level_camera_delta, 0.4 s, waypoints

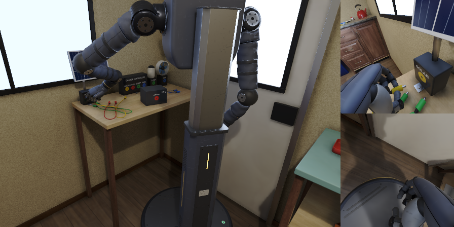R 225 801 1106, -54 78 -31, 64 63 45, 11, tips 18 29 106, 18 65 108, 6 43 74, -10 40 66, -22 39 59. L -452 481 1238, -30 91 27, 79 7 61, 0, tips 17 -35 105, 19 -57 108, 6 -45 62, -10 -42 56, -22 -42 51. Base. Camera 1319, 1 40 92, 100 -3 0

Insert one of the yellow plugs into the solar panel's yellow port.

R500500500500500500501t500500500i500500500m500500500r500500499l500500501 L495500505501497498499t502489494i502512493m500500501r500500500l500500500 B500500500
